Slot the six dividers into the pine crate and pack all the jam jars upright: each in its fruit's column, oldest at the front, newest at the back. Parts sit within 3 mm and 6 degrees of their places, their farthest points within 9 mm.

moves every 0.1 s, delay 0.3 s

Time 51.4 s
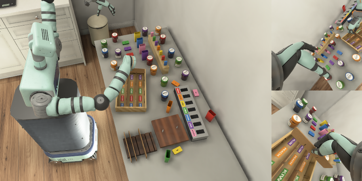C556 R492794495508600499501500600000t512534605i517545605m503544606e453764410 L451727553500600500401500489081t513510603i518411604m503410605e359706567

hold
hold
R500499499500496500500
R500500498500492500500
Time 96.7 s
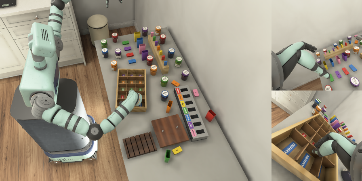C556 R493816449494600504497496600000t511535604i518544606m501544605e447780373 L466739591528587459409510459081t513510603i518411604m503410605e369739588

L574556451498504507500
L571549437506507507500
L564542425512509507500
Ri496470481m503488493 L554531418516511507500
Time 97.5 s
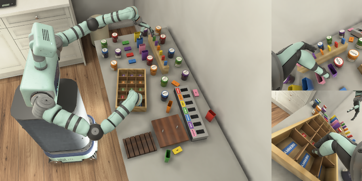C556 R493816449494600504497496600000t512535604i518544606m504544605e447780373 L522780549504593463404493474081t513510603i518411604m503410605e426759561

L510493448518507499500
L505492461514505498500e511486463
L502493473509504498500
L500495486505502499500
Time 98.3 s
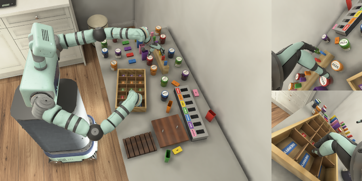C556 R493816449494600504497496600000t512535604i518543606m504544605e447780373 L533778514500600500401500489081t513510603i518411604m503410605e440750531

Rt504528484i497478488m501491495 L497500500t500497501i500503501m500503500
Rt501509497i499493498m500497499 L497510500t500492501i500509501m500509500
Rt500499500i500501500m499500500 L497521500t500495501i500506501m500501500
Rt500499500i500501500m499501500 L497531500t500485503i500509502m500506501
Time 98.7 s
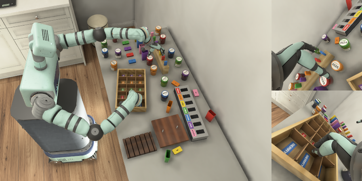C556 R493816449494600504497496600000t512535604i518544606m504544605e447780373 L533779514500600500401500489081t513510603i518411604m503411605e440750532

R499498500t500499500i500502500m500502500 L497536501t500498500i500501500m500503500
R499491500t500498500i500502500m500503500 L497531500t500497500i500503500
R499482500500501500500t500494500i500508500m500507500 L497522500t500502499i500500499m500504500
R499469499500505500500t500488500i500512499m500511500 L497511500t500500499i500501499m500504500
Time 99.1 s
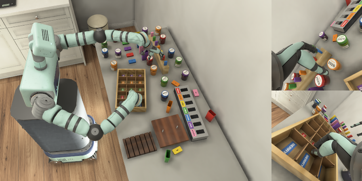C556 R493816449494600504497496600001t513532604i518546606m504546605e447780373 L533792514500600500401500489067t513499606i518421607m503418606e439758535

R501460495499509500500t500485500i500516499m500515500 Lt500489501i500506501m500505500
R506458484499513499500t500483500i500517499m500518500 L497498500500500499500t501470498i499519500m500510499
R513463472499516499500t500482500i500518500m500519500 Lt500498500i500502500m500501500
R518476462499517499500t500481500i500518500m500519500 Lt501489498i500508499m500505499
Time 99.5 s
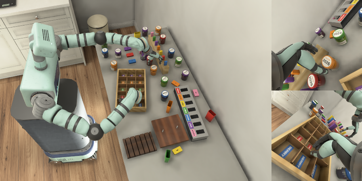C556 R494804448494600503504497600022t513522605i518557605m504556605e448773371 L533798514500600500401500489063t513498605i518423606m504422606e439762536

R522490455499518499500t500485500i500514500m500514500 Lt499517499i501489499m500495500
R524496452499518499500
R523498452499518500500m500503500
R523498453498518499500
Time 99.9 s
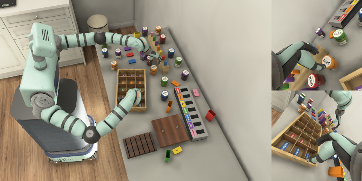C556 R502793432496600503529498596065t512501605i518578606m504579605e445766362 L532798514500600500401500489044t513486605i518431606m504427605e439762536

R523498453498518499500
R522499453498518499500
R523499454498518499500e497494496
R523499454498517499500e499493499
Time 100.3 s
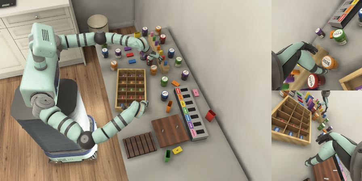C556 R513793411497600503554499584072t512497605i518581605m503582605e441764355 L532798514500600500401500489064t512499604i518423605m504423605e439762536

R522498456498516498500
R518498464498514498500
R512498474499511499500
R506498487
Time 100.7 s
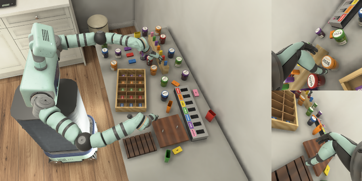C556 R524793390499600501574500567072t512497605i518581605m503582605e439761353 L532798514500600500401500489064t512499604i518423605m504423605e439762536

hold
hold
hold
hold
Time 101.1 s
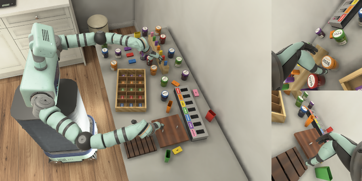C556 R529793383500600501581500559072t512497605i518581605m503582605e440761354 L532798514500600500401500489064t512499604i518423605m504423605e439762536

hold
R498498503 L497497501
L496497501
R498498502
hold
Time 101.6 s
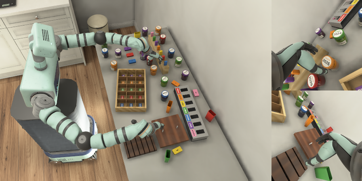C556 R528793383500600500580500559072t512497605i518581605m503582605e440761354 L532798514500600500401500489064t512499604i518423605m504423605e439762537

hold
L498499499
L498499498
hold
hold
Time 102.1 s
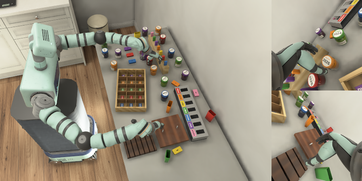C556 R528793384500600500580500559072t512497605i518581605m503582605e440761354 L532798514500600500401500489064t512499604i518423605m504423605e438762537

hold
L498504500t500494500i500505500m500505500
L498511500
L498516501i500505500m500505500
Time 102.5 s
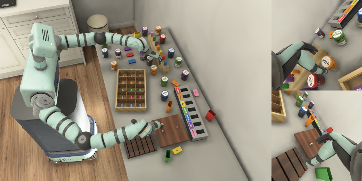C556 R528793384500600500580500559072t512497605i518581605m503582605e440761354 L532798513500600500401500489064t512499604i518423605m504423605e438762537

L498519501t500495500i500505500m500505500
L498517501t500495500i500505500m500505500
L497513501t500495500i500505500m500505500
L497506500t500495500i500505500m500505500
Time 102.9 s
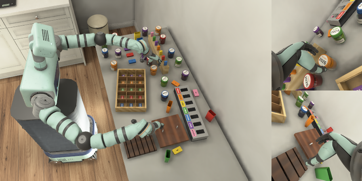C556 R528793384500600500580500559072t512497605i518581605m503582605e440761354 L532805513500600500401500489052t512493604i518428605m504428605e438766536

Lt500496500i500505500m500505500
Lt500501500i499500500m500505500
Lt501497500i500502500m500501500
Lt501488498i500507499m500502499
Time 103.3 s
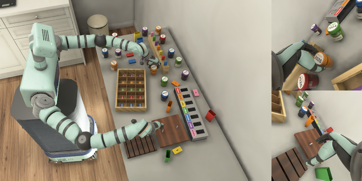C556 R528793384500600500580500559072t512497605i518581605m503582605e440761354 L532809513500600500401501489043t512489604i518433605m504434605e438768537

Lt502479496i500512498m500504498
Lt502479496i499513498m500506499
Lt502479496i499514498m500508499
hold
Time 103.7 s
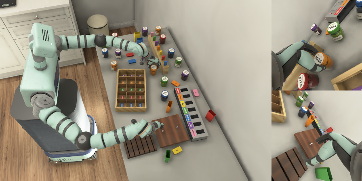C556 R528793384500600500580500559072t512497605i518581605m503582605e440761354 L532809513500600500401500489040t513487604i518434605m504435605e438768537

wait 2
L498497501
L498492501
L499484501499501501500
L498472500499504500500
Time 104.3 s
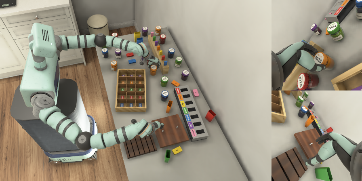C556 R528793384500600500580500559072t512497605i518581605m503582605e440761354 L532809513500600500401500489039t513487604i518435605m503436605e438768537

L497463500500508500500
L497458501500513500500
L496458500500517500500t501479495i500514497
L492461495500518500500e501480497
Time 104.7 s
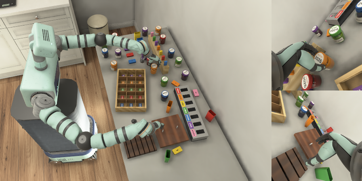C556 R529793384500600500580500559072t512497605i518581605m503582605e440761354 L532801513500600500400500493039t513487604i518435605m503436605e438763537

L486465488500518500500
L478475481500518500500
L472486475499518500500
L470493473499518500500
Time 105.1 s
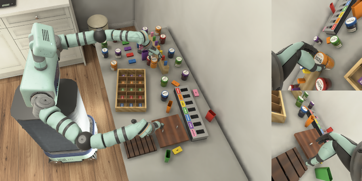C556 R528793384500600500580500559072t512497605i518581605m503582605e440761354 L530784511500600500402500519039t512487604i518435605m503436605e438755538

L470498472500518500500
L470500472500518500500
L471502472499518501500
L476508478499516501500
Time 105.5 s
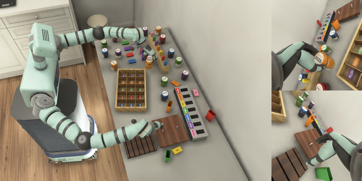C556 R528793384500600500580500559072t512497605i518581605m503582605e440761354 L519779500500600500411500545039t512487604i518435605m503436605e436758544

L483513485499513501500
R498498501 L491509492500508501500
L496502498
hold
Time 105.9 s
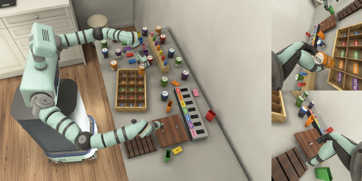C556 R528793384500600500580500559072t512497605i518581605m503582605e440761354 L509782489500600500425500566039t512487604i518435605m503436605e435762545

hold
L499508500
L499520500500500499500
L499530500
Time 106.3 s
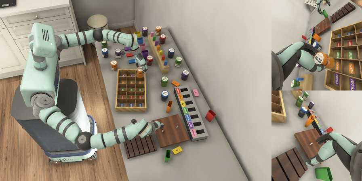C556 R528793384500600500580500559072t512497605i518581605m503582605e440761354 L508784488500600500428500569039t512487604i518435605m503436605e435763545

L499535500
L498532501
L498526501
L498518500500500499500
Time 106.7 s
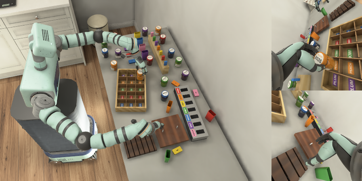C556 R528793384500600500580500559072t512497605i518581605m503582605e440761354 L508795487500600500428500569039t512487604i518435605m503436605e434771546

L498511500
L498504501
hold
hold
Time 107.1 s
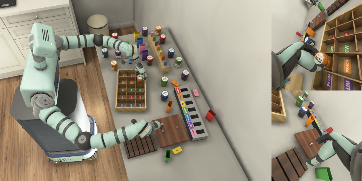C556 R528793384500600500580500559072t512497605i518581605m503582605e440761354 L508806487501600500428500569039t512487604i518435605m503436605e433776546

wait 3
L500497500
hold
hold
L498498501
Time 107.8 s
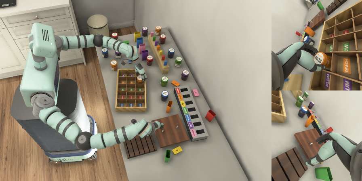C556 R528793384500600500580500559072t512497605i518581605m503582605e440761354 L508807488501600500428500569039t512487604i518435605m503436605e433776546

hold
Lt501484497i499511498m501505498
Lt500495500i500504500m500502500
Lt500501500i500499500m500499500
Lt500501500m500499500
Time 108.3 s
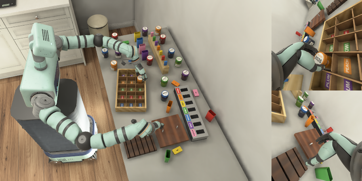C556 R528793384500600500580500559072t512497605i518581605m503582605e440761354 L508807488501600500428500569039t512487604i518435605m503436605e433776546

Lt500501500i500498500m500498500
Lt500502500i500498500m500497500
Lt500505500i500494500m500494500
Lt501511500i500489500m500489500
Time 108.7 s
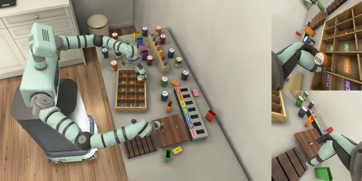C556 R528793384500600500580500559072t512497605i518581605m503582605e440761354 L508807488501600500428500569044t512490604i518433605m503434606e433776546

L499499501t501509500i499491500
Lt501505500
hold
hold
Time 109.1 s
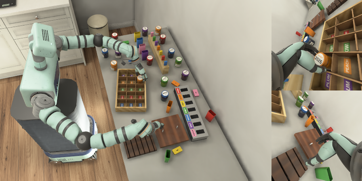C556 R528793384500600500580500559072t512497605i518581605m503582605e440761354 L508807488501600500428500569062t512498604i518423606m503424606e433776546

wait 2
L498497500
L498492501
L497485502
L493477505
L486471509
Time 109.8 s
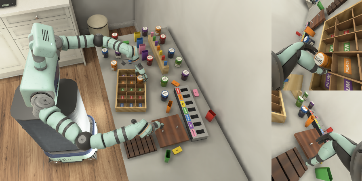C556 R528793384500600500580500559072t512497605i518581605m503582605e440761354 L508806487501600500428500569065t513499604i518422606m503422606e433776546

L476474518
L466481525
L461489529499500501500
L460496531
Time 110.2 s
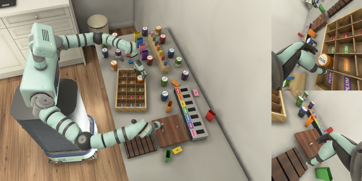C556 R528793384500600500580500559072t512497605i518581605m503582605e440761354 L504797490501600500428501569065t513499604i518422606m503422606e430771553

L459499531
L459499530
L459499530
L459500530
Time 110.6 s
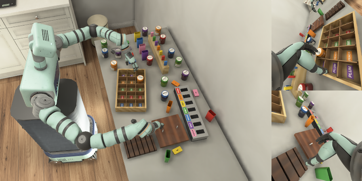C556 R528793384500600500580500559072t512497605i518581605m503582605e440761354 L488793503502600500428501569065t513499604i518422606m503422606e417770570

L460501529500500502500
L463503527
L472510521
L482515513
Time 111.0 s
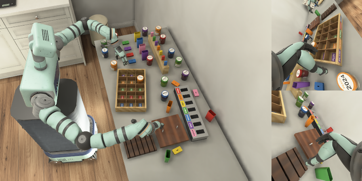C556 R528793384500600500580500559072t512497605i518581605m503582605e440761354 L470793515502600500428501569065t513499604i518422606m503422606e399766583

L491510506
hold
hold
hold
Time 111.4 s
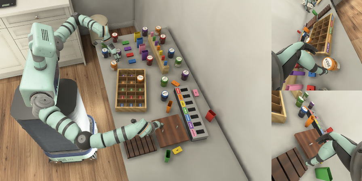C556 R528793384500600500580500559072t512497605i518581605m503582605e440761354 L459798523500600500428500569065t513499604i518422606m503422606e388765587

hold
hold
L500505500t500494500i500504500m500505500
L501512500
L501516500i500504500m500505500
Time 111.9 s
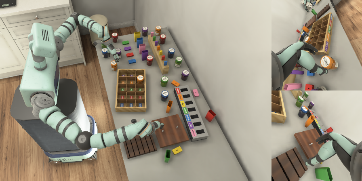C556 R528793384500600500580500559072t512497605i518581605m503582605e440761354 L459798523500600500428500569065t513499604i518422606m503422606e388765587

L500518500t500495500i500504500m500505500
L500517500t500495500i500504500m500505500
L499514500t500495500i500504500m500505500
L499507500t500495500i500504500m500505500
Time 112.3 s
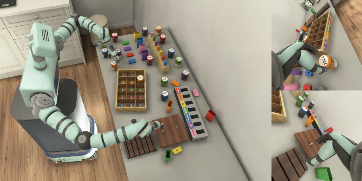C556 R528793384500600500580500559072t512497605i518581605m503582605e440761354 L460804523500600500428500569055t513494604i517426605m503427606e388769587

Lt500496500i500505500m500505500
Lt500501500i500505500m500506500
Li500505500m500503500
Lt500495500i500502500m500502499
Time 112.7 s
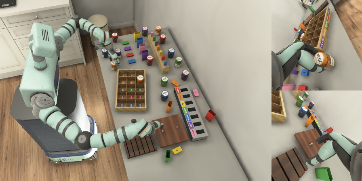C556 R528793384500600500580500559072t512497605i518581605m503582605e440761354 L460810523500600500428500569044t513489604i517431606m503433606e388771587

Lt501485498i500505499m500503498
Lt501477496i500510498m500505498
Li500512498m500506498
Lt501479495i500514497m500509498
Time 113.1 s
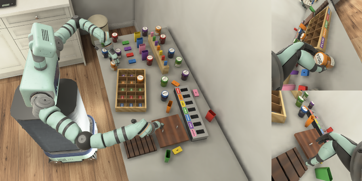C556 R528793384500600500580500559072t512497605i518581605m503582605e440761354 L460810523500600500428500569042t513490605i517434606m503436606e388771587

Lt501479496
hold
L499497500
L499491500
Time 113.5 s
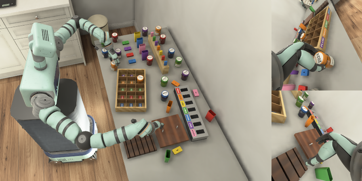C556 R528793384500600500580500559072t512497605i518581605m503582605e440761354 L460810523500600500428500569039t513487604i518434605m503436605e388771587

L499482500
L498470500
L499458500
L500450497
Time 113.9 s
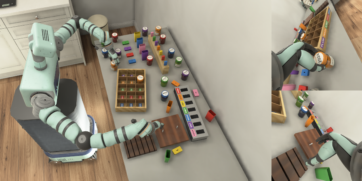C556 R528793384500600500580500559072t512497605i518581605m503582605e440761354 L460808523500600500428500569039t513487604i518435605m503436605e388769587

L502449492
L509460479
L516473464
L520485455
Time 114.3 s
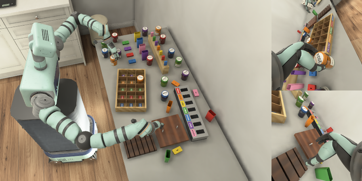C556 R528793384500600500580500559072t512497605i518581605m503582605e440761354 L460789522500600500428500569039t513487604i518435605m503436605e392759586

L521494452
L521499451
L519501454
L514508464
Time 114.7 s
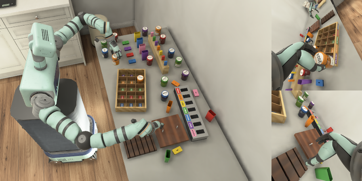C556 R528793384500600500580500559072t512497605i518581605m503582605e440761354 L468780506499600500428499569039t513487604i518435605m503436605e411759576

L509513477
L504509490
L500503498
hold
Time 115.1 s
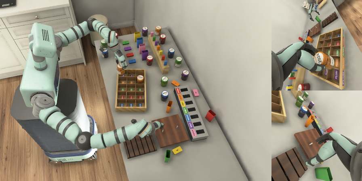C556 R528793384500600500580500559072t512497605i518581605m503582605e440761354 L477782488499600500428499569039t513487604i518435605m503436605e424761564

hold
L498508501499500500500
L498520501t502478495i499513498
L498530502
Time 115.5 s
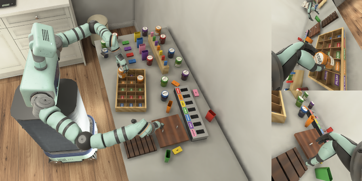C556 R528793384500600500580500559072t512497605i518581605m503582605e440761354 L478784487500600500428500569039t513487604i518435605m503436605e424762563

L499535501
L499532501e496526498
L498526500
L498519500
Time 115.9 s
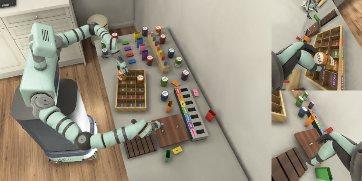C556 R528793384500600500580500559072t512497605i518581605m503582605e440761354 L477795487500600499428500569039t513487604i517434605m503436605e422770564

L498511500
L499504500
hold
hold
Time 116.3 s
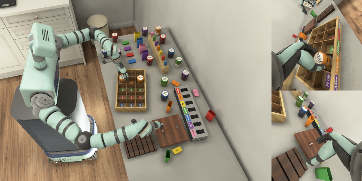C556 R528793384500600500580500559072t512497605i518581605m503582605e440761354 L477807487500600499428500569039t513487604i517434605m503436605e421777564

hold
L498498501t501489498i500507499m501504499
Lt501500500i500501500m500501500
Lt500501500i500499500m500499500
Lt500501500i500498500m500498500
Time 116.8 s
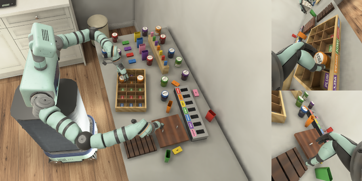C556 R528793384500600500580500559072t512497605i518581605m503582605e440761354 L477808487500600499428500569040t513487604i517434605m503436605e420777564

Lt500501500i500497500m500497500
Lt500502500i500497500m500497500
Lt499507500i500492500m500492500
L499499500t499509500i500491500m500489500
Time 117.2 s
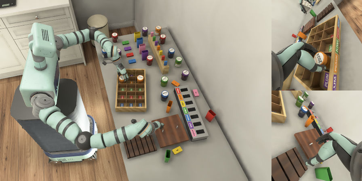C556 R528793384500600500580500559072t512497605i518581605m503582605e440761354 L477807487500600499428500569044t514490604i517432605m503434605e420777564

hold
Li500497500
hold
hold
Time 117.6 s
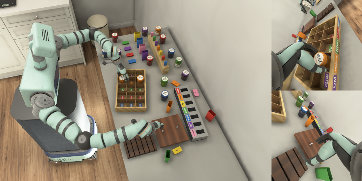C556 R528793384500600500580500559072t512497605i518581605m503582605e440761354 L477808487500600499428500569061t513497605i517423605m503424605e421778564

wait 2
L499495501
L499488501
L501478502500499500500
L503468504500496500500
L510465512500492500500
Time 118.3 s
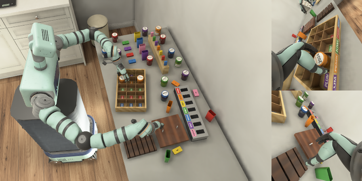C556 R528793384500600500580500559072t512497605i518581605m503582605e440761354 L477806487500600499428500569064t512499604i517422605m503422605e421776564

L521468523500488500500
L529477531500486500500
L533489535500486500500
L535497536500485500500
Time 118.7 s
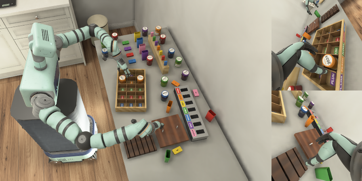C556 R528793384500600500580500559072t512497605i518581605m503582605e440761354 L481794491500600499422500562064t512499604i517422605m503422605e422767565

L536499537501485499500
L536499537501485499500
L536499537500485499500
L535499537501486499500
